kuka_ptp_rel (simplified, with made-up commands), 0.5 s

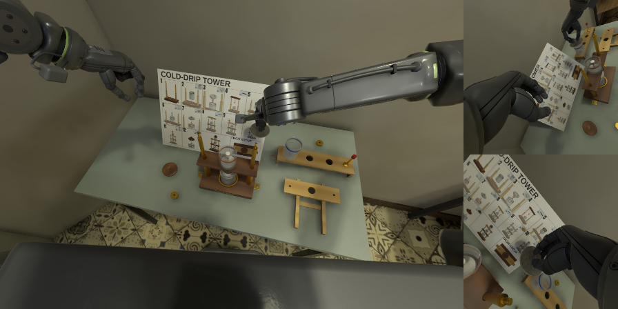R joints 104 32 -115 123 51 -71 100, 476 -60 263, 0 0 -100, 100 5 0, 6, tips 13 30 104, 20 49 105, 5 49 105, -9 36 47, -19 35 43. L joints 111 77 -99 121 100 -60 -1, 453 249 383, 0 0 -100, -71 70 0, 14, tips 12 -26 104, 20 -53 106, 6 -53 105, -8 -34 55, -18 -33 50. Torso joints 766. Base. Head 3 59. Camera 122 4 681, 52 3 -85, 5 -100 0

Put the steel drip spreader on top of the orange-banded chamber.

R: PTP_REL {A1 5.24, A2 -17.88, A3 -4.94, A4 -0.36, A5 2.66, A6 1.60, A7 15.25}
R: GRIP(0.0)
L: PTP_REL {A1 -0.03, A2 -0.15, A3 -0.03, A4 0.01, A5 -0.11, A6 0.05, A7 0.16}
L: GRIP(13.8)
